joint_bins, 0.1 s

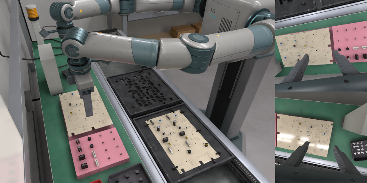R joints 93 7 -81 39 -89 93 -147, 808 -78 136, 0 14 -99, -1 -99 -14, 80. L joints 94 12 -86 40 -84 92 -152, 811 135 136, 0 -14 -99, 1 99 -14, 80. Torso joints 615. Base. Camera 886 752 662, -33 -72 -62, -91 41 1

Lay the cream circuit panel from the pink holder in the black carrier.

125 128 127 128 127 125 128 160 125 129 128 129 127 125 128 159 128 128 128 128
